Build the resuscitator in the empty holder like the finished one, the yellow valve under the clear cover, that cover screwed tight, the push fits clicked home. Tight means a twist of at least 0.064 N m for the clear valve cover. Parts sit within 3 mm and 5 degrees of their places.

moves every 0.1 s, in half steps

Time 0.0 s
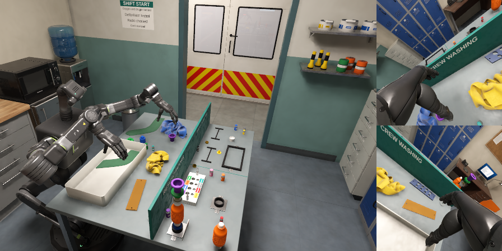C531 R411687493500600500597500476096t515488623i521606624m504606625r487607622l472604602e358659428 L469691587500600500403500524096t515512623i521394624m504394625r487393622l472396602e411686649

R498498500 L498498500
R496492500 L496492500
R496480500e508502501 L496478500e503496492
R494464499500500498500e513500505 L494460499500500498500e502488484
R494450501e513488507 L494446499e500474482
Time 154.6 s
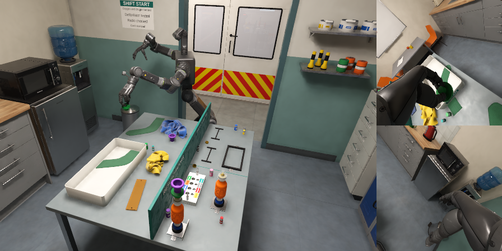C531 R386656828500600500400500493096t515488623i521606624m504606625r487607622l472604602e415643901 L399673611500600500557500582014t515468624i524440626m507439625r490458556l478459551e473660668

B497502500
B492504500
B487507500
B482509500
L506496501 B478512500
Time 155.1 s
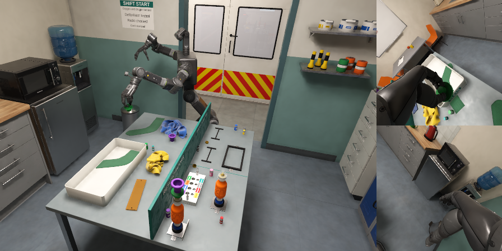C531 R391656826500600500400500493096t515488623i521606624m504606625r487607622l472604602e420643898 L403673609500600500557500582014t515468624i524440626m507439625r490458556l478459551e478660665

B474514500
B470516500
B467518500
B463520501
B459522501
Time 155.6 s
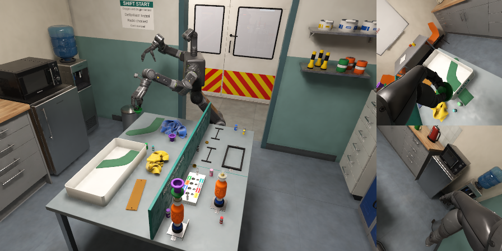C531 R411656817500600500400500493096t515488623i521606624m504606625r487607622l472604602e437643891 L423674601500600500557500582014t515468624i524440626m507439625r490458556l478459551e495660657

B455524500
B453525500
B450527500
B447529500
B444530500
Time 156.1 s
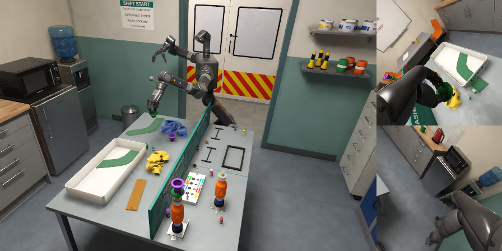C531 R438656805500600500400500493096t515488623i521606624m504606625r487607622l472604602e464643879 L451673588500600500557500582014t515468624i524440626m507439625r490458556l478459551e522660645

B441531501
B439532501
B438533500
B437534500
B435535500
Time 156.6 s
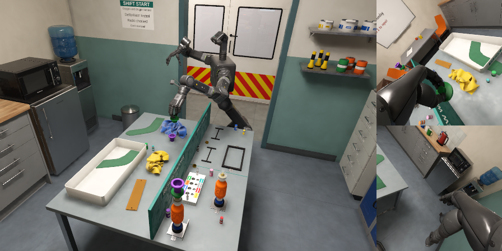C531 R473656789500600500400500493096t515488623i521606624m504606625r487607622l472604602e498643864 L486673573500600500557500582014t515468624i524440626m507439625r490458556l478459551e556660630

B433536501
B433536501
B434536500
B432537500
B433536500
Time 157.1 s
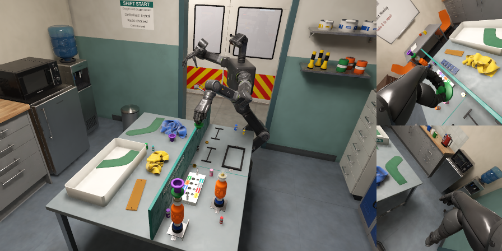C531 R510656772500600500400500492096t515488623i521606624m504606625r487607622l472604602e535643847 L523674556500600500557500582014t515468624i524440626m507439625r490458556l478459551e593660614

B433535501
B435535500
B435535500
B437534500
B437533501
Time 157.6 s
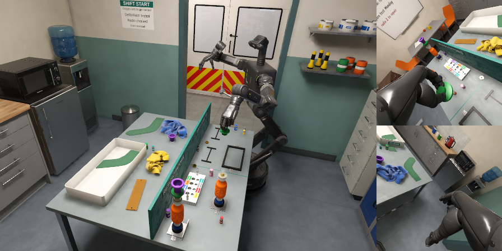C531 R547656756500600500400500492096t515488623i521606624m504606625r487607622l472604602e571643831 L560673540500600500557500582014t515468624i524440626m507439625r490458556l478459551e630660598

B441532501
B443531501
B445529500
B448527500
B450527500
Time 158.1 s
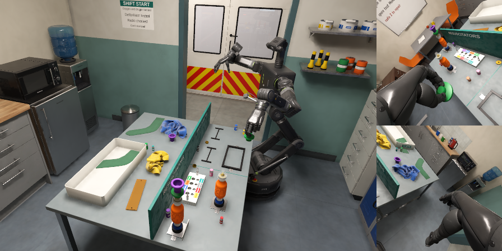C531 R577656743500600500400500492096t515488623i521606624m504606625r487607622l472604602e603644817 L591673526500600500556500583014t515468624i524440626m507439625r490458556l478459551e662660584

B453525500
B457523500
B460521500
B464519500
B468517500
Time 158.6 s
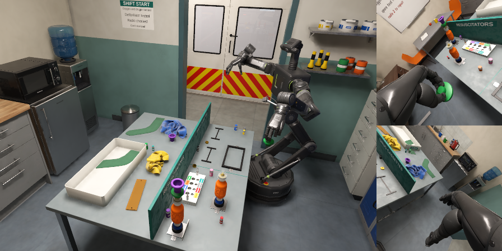C531 R600655732500600500400500492096t515488623i521606624m504606625r487607622l472604602e626644806 L614673516500600500556500583014t515468624i524440626m507439625r490458556l478459551e686660573

B472515501
B477513500
B481511500
B484509500
B488506500
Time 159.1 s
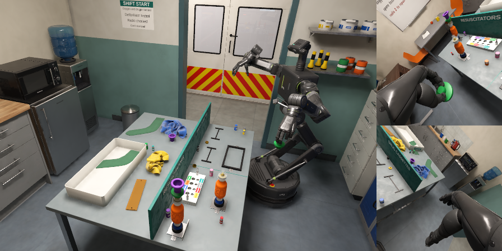C531 R612656727500600500400500492096t515488623i521606624m504606625r487607622l472604602e639644801 L625673511500600500556500583014t515468624i524440626m507439625r490458556l478459551e698660568

B493503500
B498502500
B500505498
B501511493
B501519488
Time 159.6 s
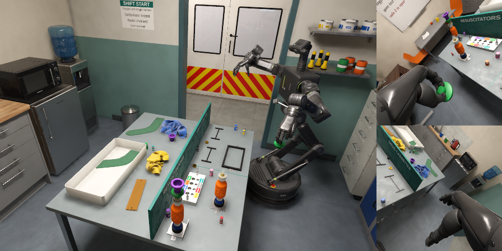C531 R613656726500600500400500493096t515488623i521606624m504606625r487607622l472604602e641643798 L624673510500600500557500582014t515468624i524440626m507439625r490458556l478459551e699660565

B501527484
B501535480
B501541477
B502546473
B502551470
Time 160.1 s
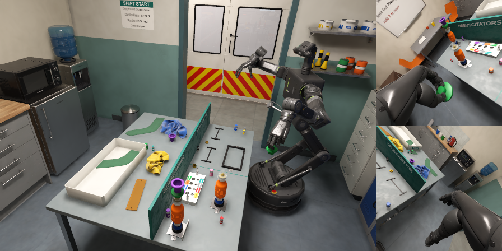C531 R616656713500600500400500502096t515488623i521606624m504606625r487607622l472604602e649643785 L609673497500600500564500577014t515468624i524440626m507439625r490458556l478459551e689660548

B503555468
B503557467
B503559465
B503559465
B503559465
